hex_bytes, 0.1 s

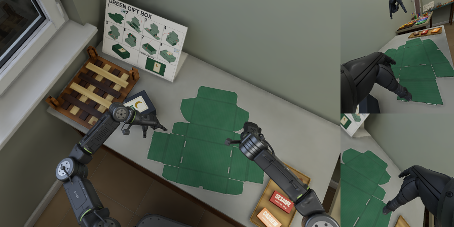R 285 1071 346, 0 100 0, 31 0 95, 61, tips 13 -11 103, 13 89 104, 5 37 62, -8 34 55, -18 33 51. L -65 1204 401, 27 91 -32, -95 19 -26, 60, tips 13 11 103, 13 -88 104, 5 -37 63, -9 -34 55, -18 -33 51. Base. Camera 1316, 0 93 38, 100 0 0

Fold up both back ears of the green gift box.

8008008008008008003F78008008008008008008008008008008008008008008007C77398027B078A8E03FE800800800800800800800800800800800800800800800800800800
